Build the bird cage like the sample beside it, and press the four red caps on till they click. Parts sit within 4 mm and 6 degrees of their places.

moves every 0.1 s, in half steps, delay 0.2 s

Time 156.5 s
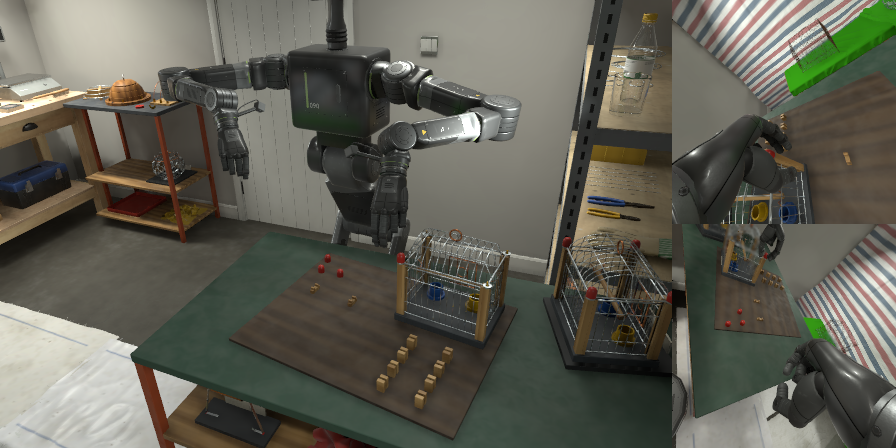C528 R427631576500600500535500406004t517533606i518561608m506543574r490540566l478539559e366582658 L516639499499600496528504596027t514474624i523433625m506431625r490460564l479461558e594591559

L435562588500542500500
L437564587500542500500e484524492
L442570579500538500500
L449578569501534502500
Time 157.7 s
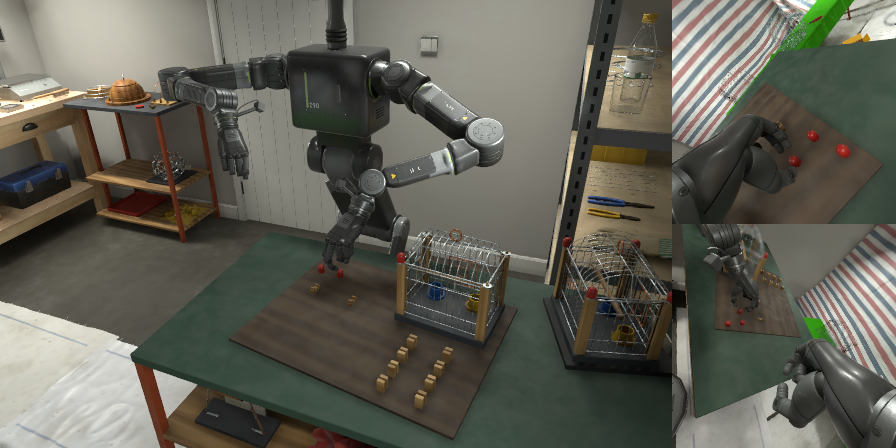C528 R427631576500600500535500406004t517533606i518561608m506543574r490540566l478539559e366582658 L492675531498600498574503567028t515474624i524432625m507431625r490460566l478461560e587606558

L500506500
L502518499499500503500
L502526499
L500526500
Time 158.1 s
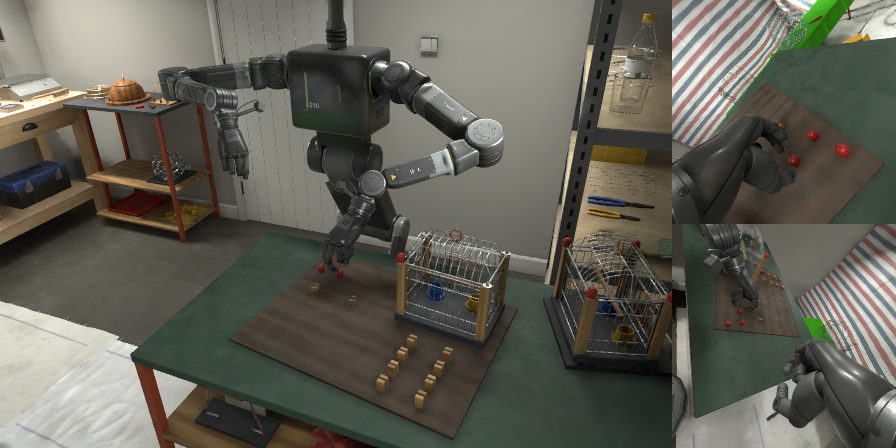C528 R427631576500600500535500406004t517533606i518561608m506543574r490540566l478539559e366582658 L492676531498600498574503567028t515474624i524432625m507431625r490460566l478461560e587606558

L498518501
L499510503
hold
L501500502
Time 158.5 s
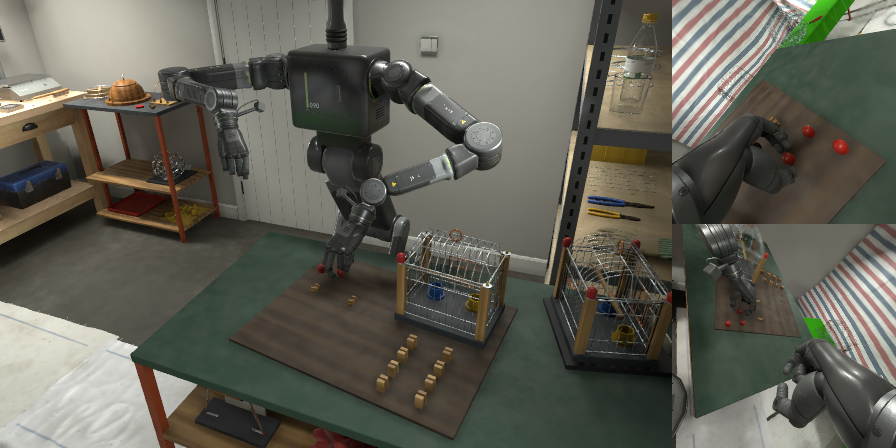C528 R427631576500600500535500406004t517533606i518561608m506543574r490540566l478539559e366582658 L492681531497600498574504567028t515474624i524432625m507431625r490460566l478461560e586609559

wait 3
Lt500501501
L502500499
Lt499501501
hold
hold
Lt499494500i500504501m500506500
L501502502
Lt499493500i500505500m500506500
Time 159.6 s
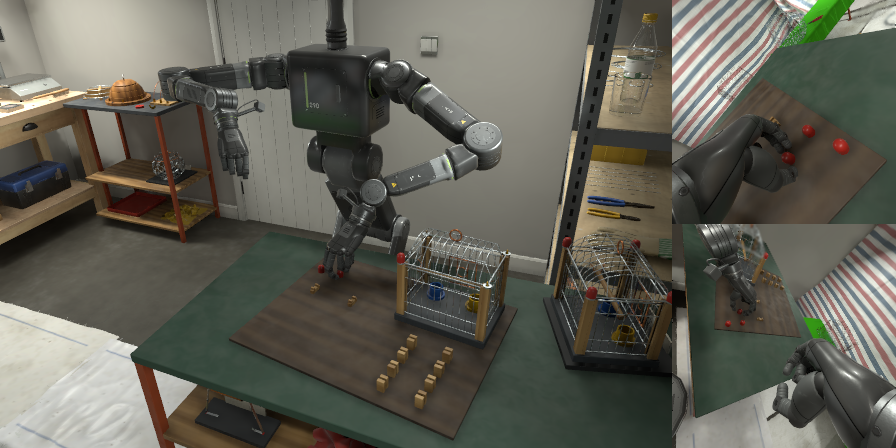C528 R427631576500600500535499406004t517533606i518561608m506543574r490540566l478539559e366582658 L492681531497600498574504567028t516474625i524432625m507431625r490460566l478461560e586609559

Lt499492499i500507499m500506500
Lt499491499i500507500m500506500
Lt500490499i500506500m500506500
Lt500491499i499506500m500506500
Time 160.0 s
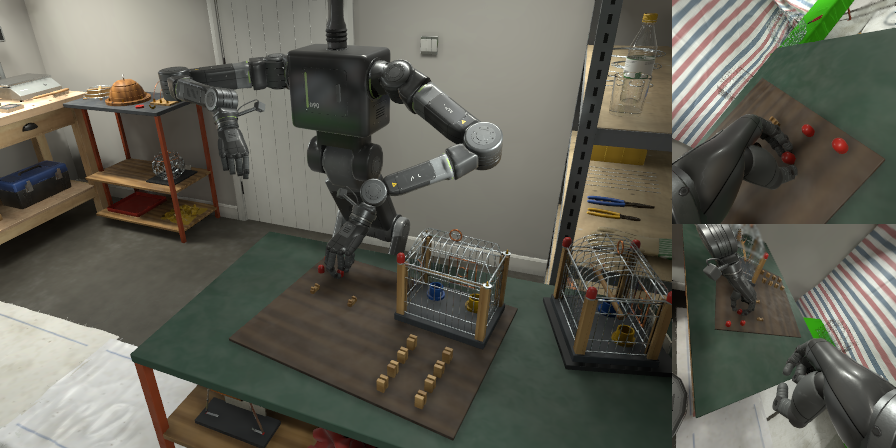C528 R427631576500600499535499406004t517533606i518561608m506543574r490540566l478539559e366582658 L493681531497600498574504567020t516472626i524436626m507438626r490460566l478461560e586609559

Lt500494498i499504499m499502499
Lt500489497m499503498r500500499l501500499
Lt501483495i499506498m499505497r500500497l501500497
Lt501479493i499507497m500506497
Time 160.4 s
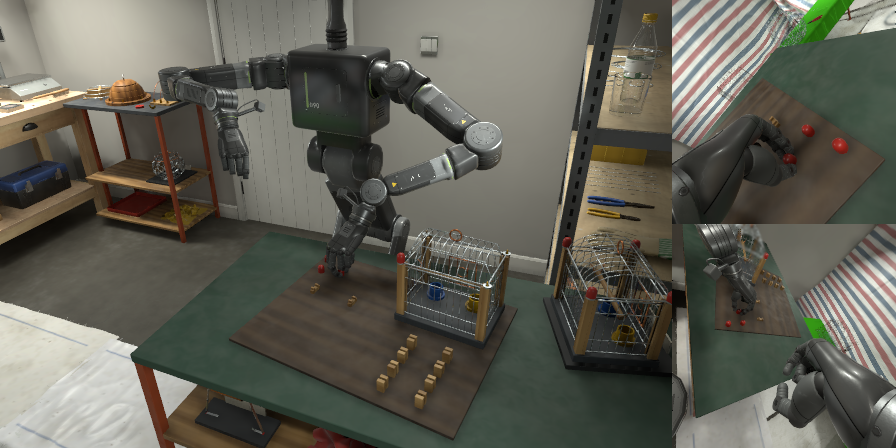C528 R427631576500600500535499406004t517533606i518561608m506543574r490540566l478539559e366582658 L493681531497600498574503567012t515470626i524443626m507443626r490460566l478461560e586609559

Lm500506497r500500497l501500497
L500494500i498509496m500506497r500500497l501499497
L500482500
L500458500t502486496i497510497r500500497l500500498
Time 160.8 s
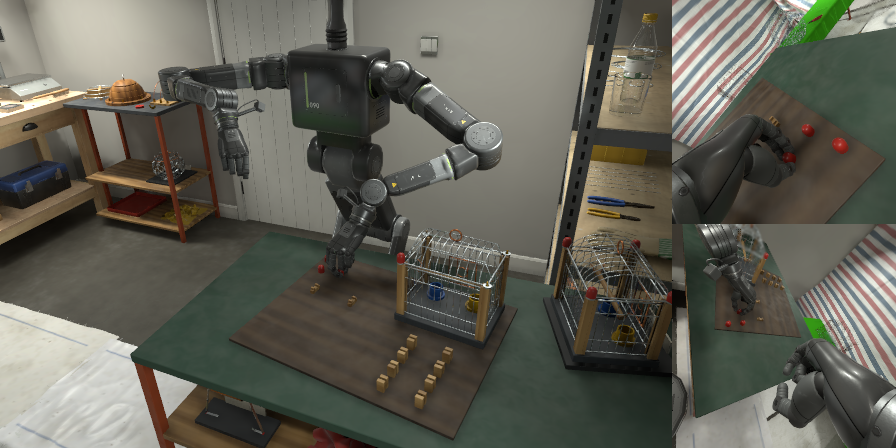C528 R427631576500600500535499406004t517533606i518561608m506543574r490540566l478539559e366582658 L493681531497600498574503567008t515467625i525442626m506444625r490460563l479461557e586609559

L499432503t502489497i497509497m500505498r500499497l500500498
L499406503l500500498
L500388500m500504498r500499498l500499498
L505380496t502487496r500499498e517444495
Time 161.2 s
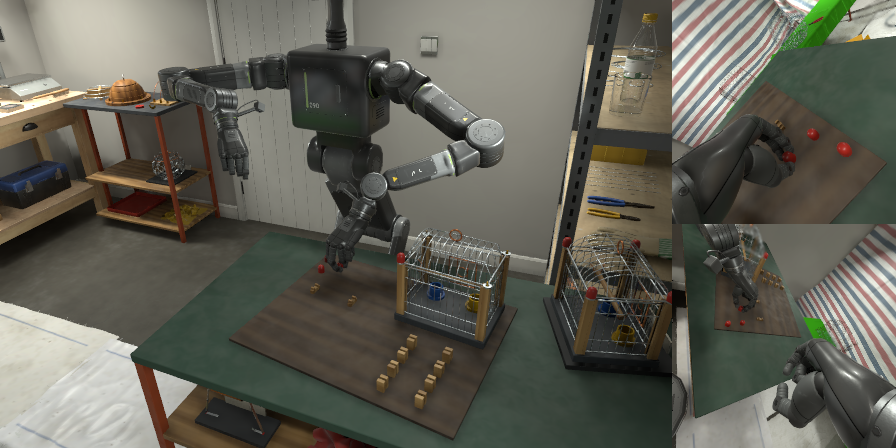C528 R427631576500600500535500406004t517533606i518561608m506543574r490540566l478539559e366582658 L493675531497600498574504567008t515466625i524442626m506445625r490460559l479460554e588606559

L513378490
L526386478
L539398464r499499499l500499499
L556416448
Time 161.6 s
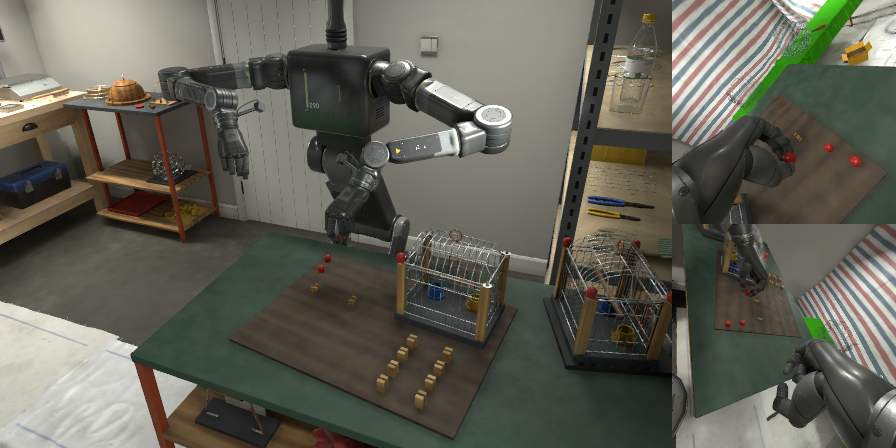C528 R427631576500600500535500406004t517533606i518561608m506543574r490540566l478539559e366582658 L494653530497600497574504567008t515467625i524442626m506445625r490459557l479459552e591596558

L571434436
L580452427
L586464421
L587474418
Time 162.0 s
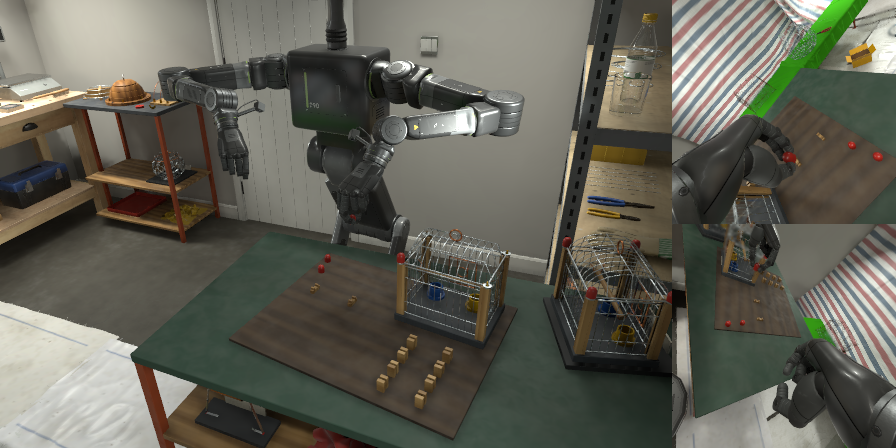C528 R427631576500600500535500406004t517533606i518561608m506543574r490540566l478539559e366582658 L503636520497600497574504567008t515467625i524442626m506445625r490458556l478458551e598587562

L585480419
L587482418499498498500t502485496i498510497r500499500
L588482420t502484495i498511496m499505498
L588480420t502483495
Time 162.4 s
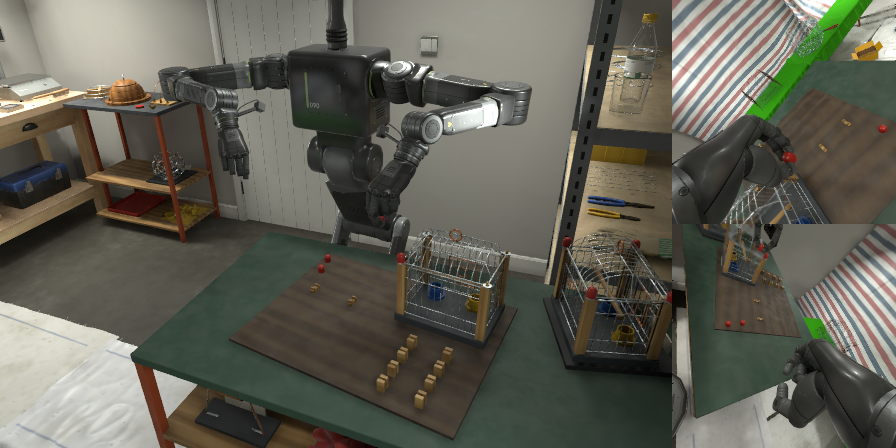C528 R427631576500600500535500406004t517533606i518561608m506543574r490540566l478539559e366582658 L518631506497600498574504567008t515467625i524442626m506445625r490458556l478458551e603583567

L588480420i497512496
L586480421
L585478419
L587480418
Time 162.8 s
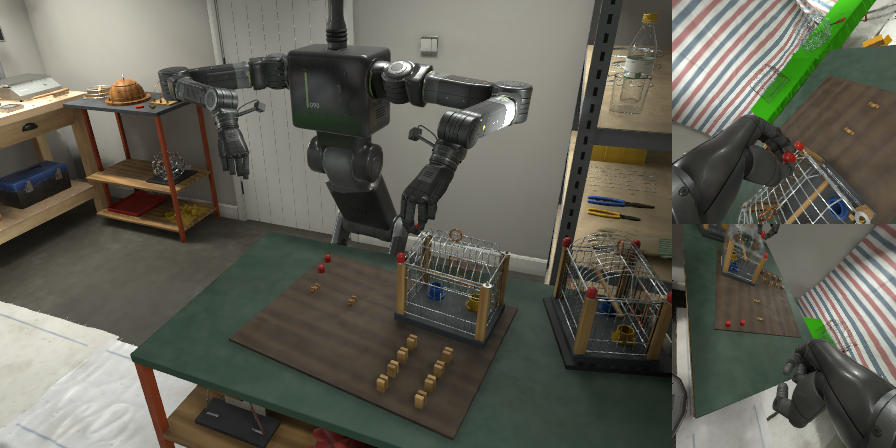C528 R427631576500600500535500406004t517533606i518561608m506543574r490540566l478539559e366582658 L537628488497600498573503568008t515466625i524442626m506445625r490457556l478458551e603583567

L589484417e458506457
L583500424e450506452
L575520432
L559544449
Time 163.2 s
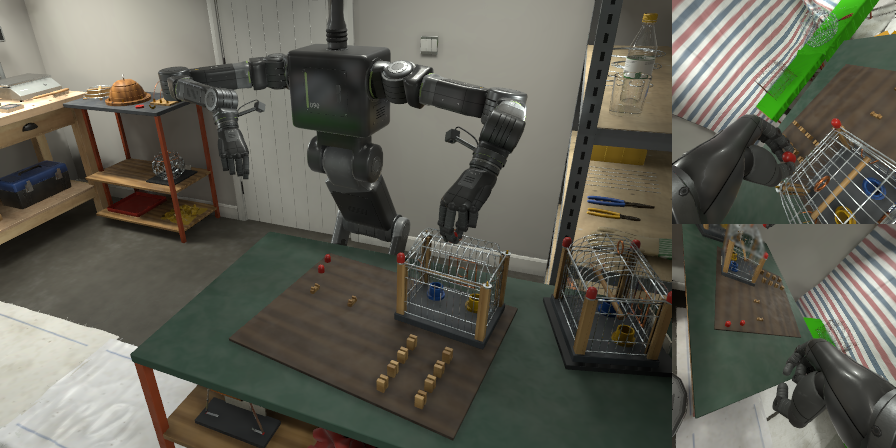C528 R427631576500600500535500406004t517533606i518561608m506543574r490540566l478539559e366582658 L554625472497600498574503568008t515466625i524441626m506445625r490457556l478458551e596585561

L542562465
L523560482
L510546494t502486496m501504499
L503524501t502489497i498511496m501502499
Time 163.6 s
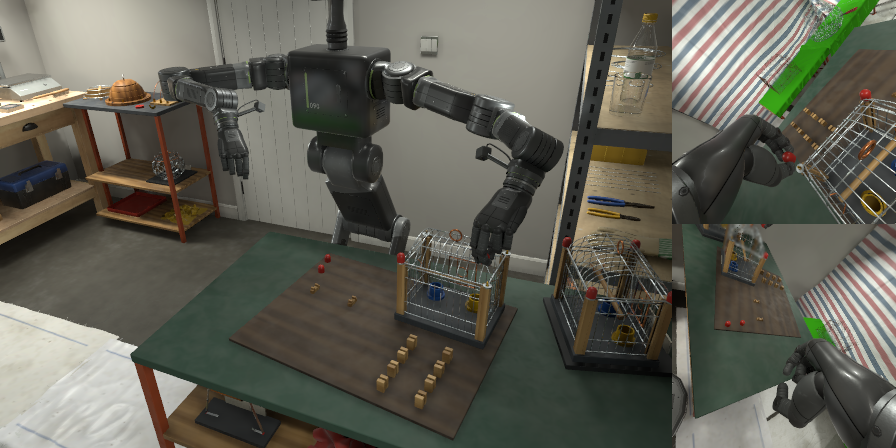C528 R427631576500600500535500406004t517533606i518561608m506543574r490540566l478539559e366582658 L566632460497600498574504568008t515466625i524441626m506445625r490457556l478458551e586588552

L500508504
Li498510496
hold
hold
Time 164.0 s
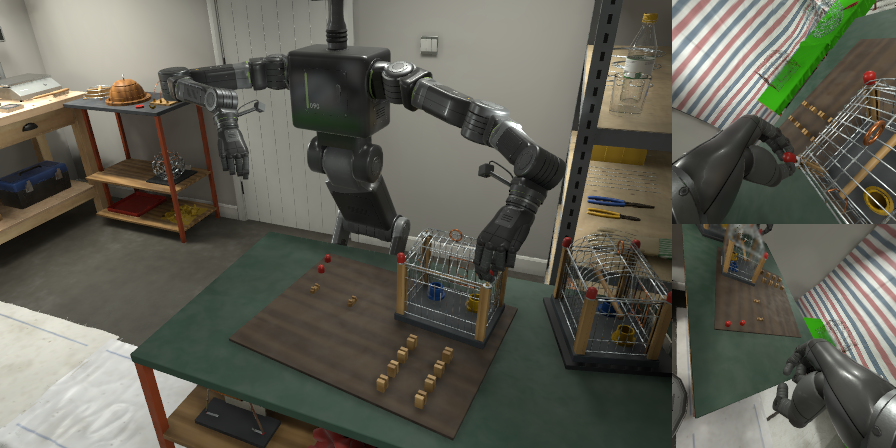C528 R427631576500600500535500406004t517533606i518561608m506543574r490540566l478539559e366582659 L567639459498600498574503568008t515467625i524442626m506445625r490457556l478458551e584590551

L499498503
hold
L499500503
L498504501500502500500
L498508501
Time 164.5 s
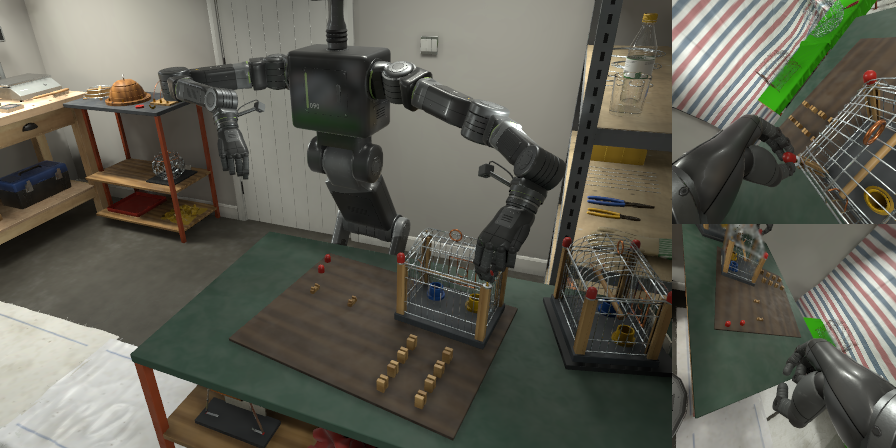C528 R427631576500600500535500406004t517533606i518561608m506543574r490540566l478539559e366582658 L567639459498600498573503568008t515467625i524442626m507445625r490457556l478458551e584590551

L498506501
L499506503
L499504503
L500504504
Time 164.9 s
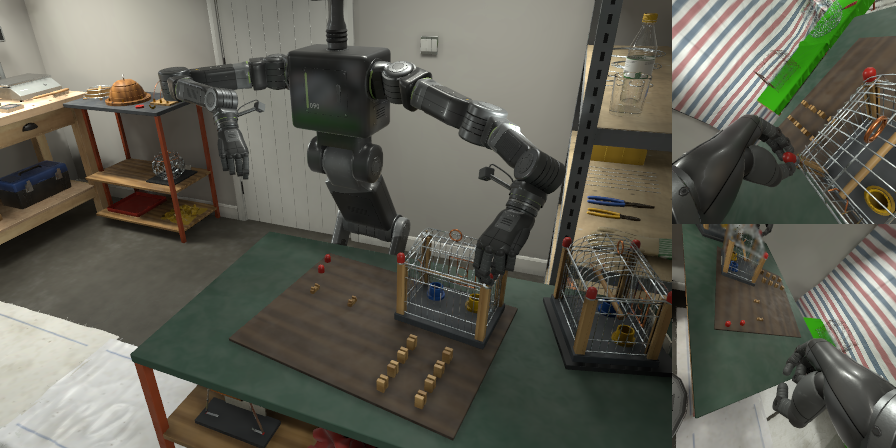C528 R427631576500600500535500406004t517533606i518561608m506543574r490540566l478539559e366582658 L567640459498600498574503567008t515467625i524442626m507445625r490457556l478458551e582591550

hold
hold
hold
hold
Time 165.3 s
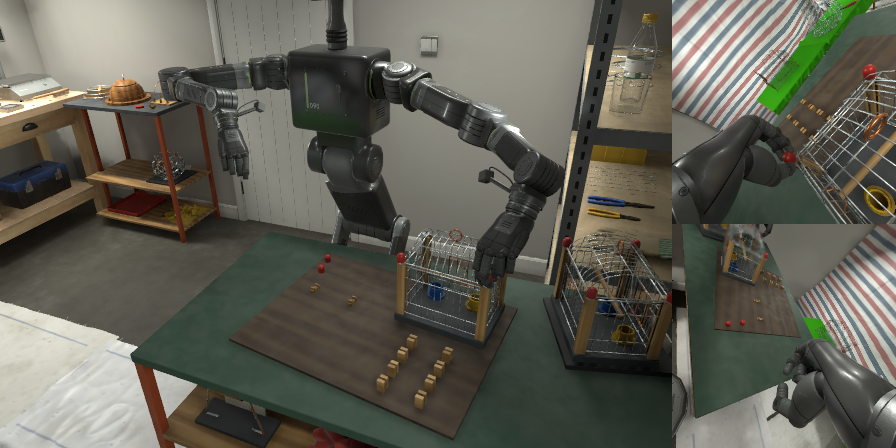C528 R427631576500600500535500406004t517533606i518561608m506543574r490540566l478539559e366582658 L567642459498600498574503567008t515467625i524442626m507445625r490457556l478458551e582592550

hold
L498496505
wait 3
Lt501494498i499505498m500501499
Lt500499500i500501500m500500501
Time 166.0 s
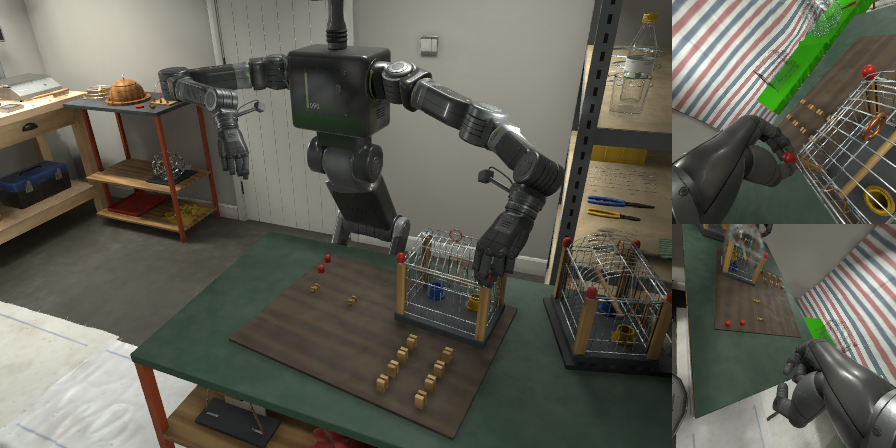C528 R427631576500600500535500406004t517533606i518561608m506543574r490540566l478539559e366582658 L567642459498600498574503567008t515467625i524442626m507444625r490457556l478458551e583592551

Lt500501500i500499500m500499500
Lt500502500i500498500m500498500
Lt500502500i499498500m500497500
Lt500503500i500498500m500497500
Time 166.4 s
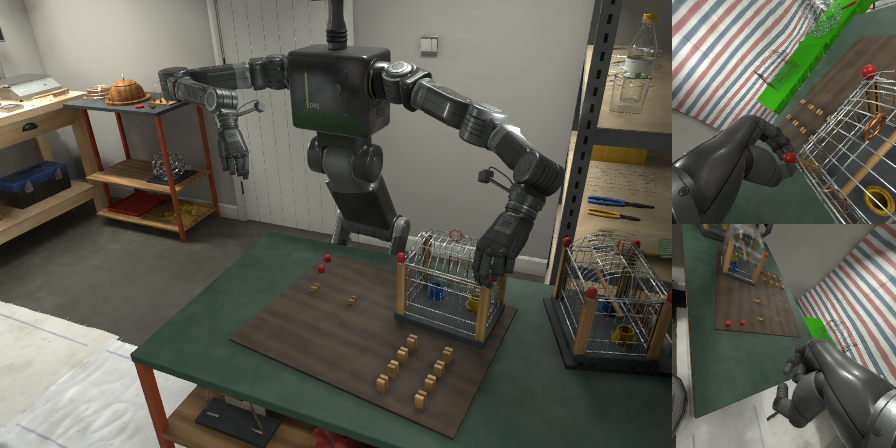C528 R427631576500600500535500406004t517533606i518561608m506543574r490540566l478539559e366582658 L567642459498600498574503567011t514468625i525440626m506444626r490457556l478458551e583592551

Lt501504500i499495500m500492500r500501502l500501503
Lt501502499i500496499r500502506
Lm500496499r500501505l501502506
Lm500499500
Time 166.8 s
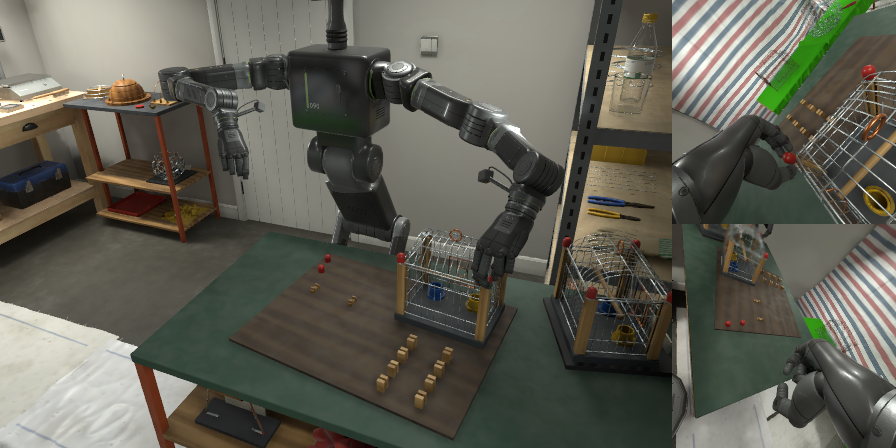C528 R427631576500600500535500406004t517533606i518561608m506543574r490540566l478539559e366582658 L567641459498600498574503567018t514471625i524437626m506439625r490457557l478459551e583592551

L497490503r500500502l500500503
L498478505502500499500r500500502l500500502
L499470507504500498500r500500502
L499470507503500497500i500501500r500500502
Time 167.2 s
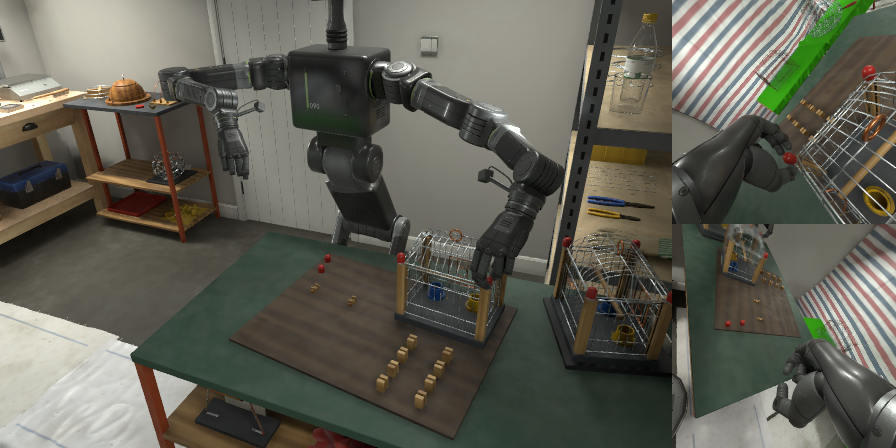C528 R427631576500600500535500406004t517533606i518561608m506543574r490540566l478539559e366582658 L567641459498600498574503567022t515472624i524435625m507435625r490459562l479461557e583592551

L499476507503500497500l501500501
hold
Lr500501501
hold
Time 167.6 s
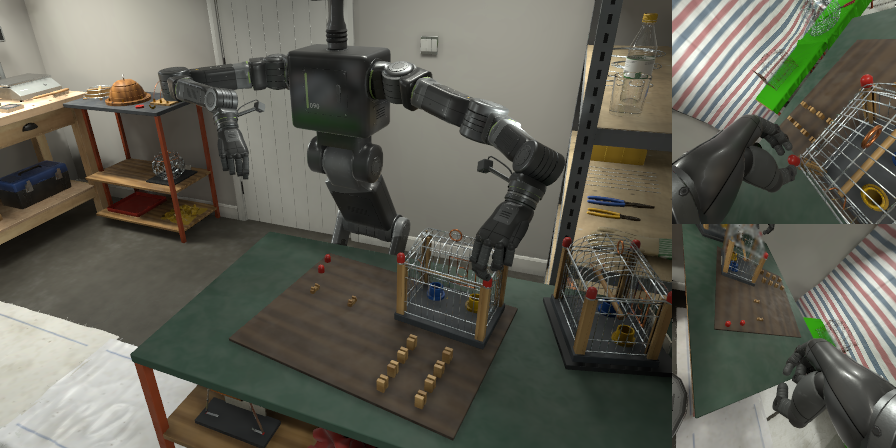C528 R427631576500600500535500406004t517533606i518561608m506543574r490540566l478539559e366582658 L567637460499600500574501567021t515472624i524435625m507435625r490459564l478461559e583589551

Lr500501501
Lt500498500i500502500m500503500
L499498503t500496500i500504500m500505500
L498498501497500499500t500496500m500505500
L498502501t500496500i500504500m500506500
L499506503t500496500i500504500m500506500
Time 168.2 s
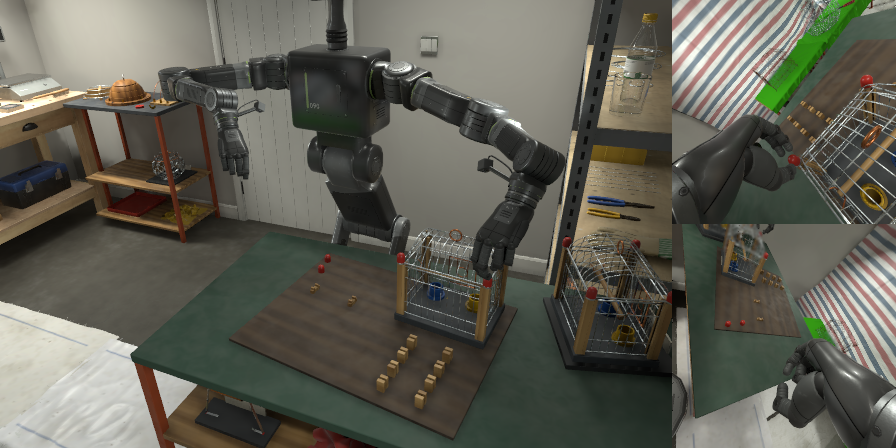C528 R427631576500600500535500406004t517533606i518561608m506543574r490540566l478539559e366582658 L567636460500600500574500567016t515469624i524438625m507438626r490460566l479461559e583589550

L500508504t500496500i500504500m500506500
L499508503t500496500i500505500m500506500
L499508503t500496500i500505500m500501499
L500510504t500496500i500505500m500500499
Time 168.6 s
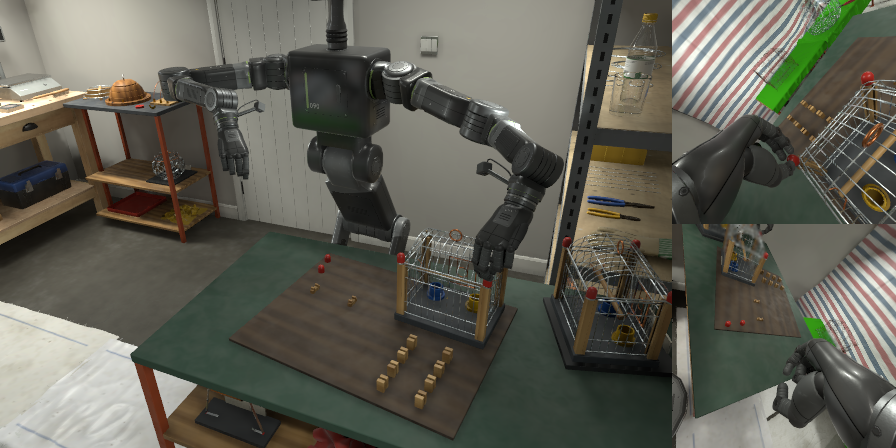C528 R427631576500600500535500406004t517533606i518561608m506543574r490540566l478539559e366582658 L566638459500600499574501567006t515465624i524443625m507445626r490460566l479461559e583590551

L499512507t500499500i499501500m500503499
L498514505t501494498i498502499m499507498r500500499
L500518504r500500498l500500499
L500522504t501494498l500500498
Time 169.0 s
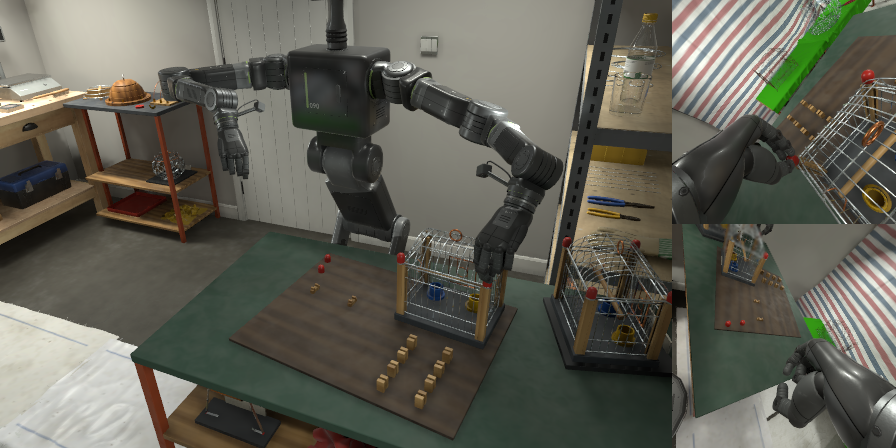C528 R427631576500600500535499406004t517533606i518561608m506543574r490540566l478539559e366582658 L566639459500600498574501567003t515463625i524446626m507444626r490460566l479461559e583590551

L501498502500500500500i500503499r500499498
L501498502502500499500
Ll500500499
Lt501495498r500500499
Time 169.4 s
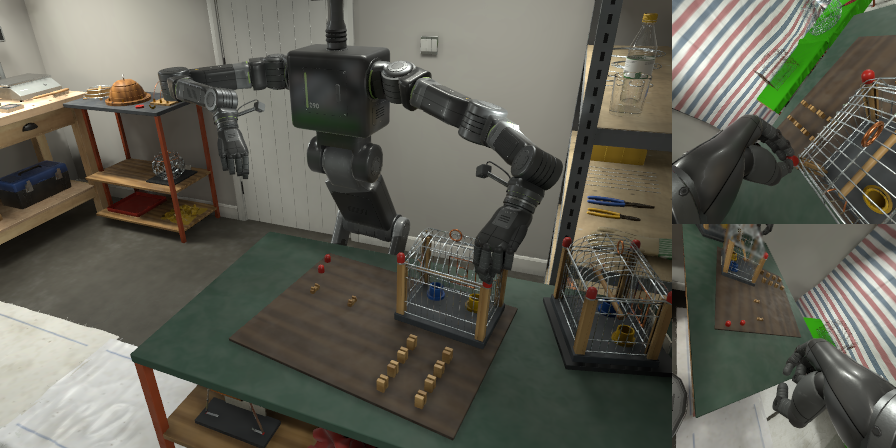C528 R427631576500600499535499406004t517533606i518561608m506543574r490540566l478539559e366582658 L566639459500600498574502567002t514462624i523446625m506444627r490460564l479461558e582591551

Lt501494498i499502499m500506497
Lt501493498m500507497r500500498l500499499
L499500507502500499500t501493498
L499498507t500498499i500498500m500502498r500500501l501500500
L499492507t500508501i501490501m500492500l501501502
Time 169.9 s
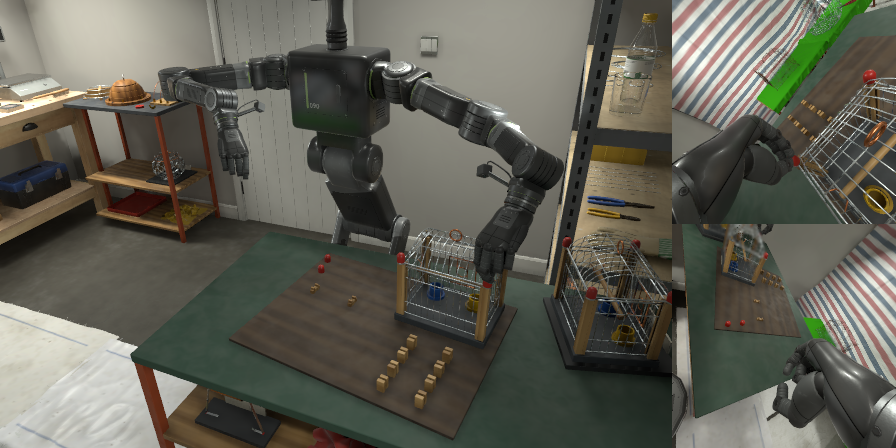C528 R427631576500600500535500406004t517533606i518561608m506543574r490540566l478539559e366582658 L567639459499600499574501567000t515460623i523448625m506446626r490459562l478460556e582591550

L499480507t500515502i501489501m500489500r500500502l501501503
L497466508t500516502i500486501m500488500r500500502
L489444511i500492500m500492499r500500502l500500502
L480428519t500504500r500500502
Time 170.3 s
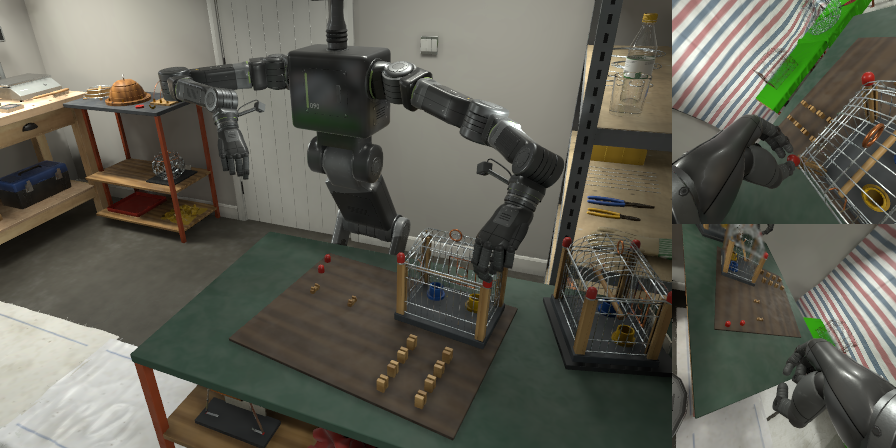C528 R427631576500600500535500406004t517533606i518561608m506543574r490540566l478539559e366582658 L567637459500600500574501567015t515468624i524438626m506437626r490459564l479461558e583590551

L463426535499500498500
L444440552
L425470568497500499500
L415496577497500499500
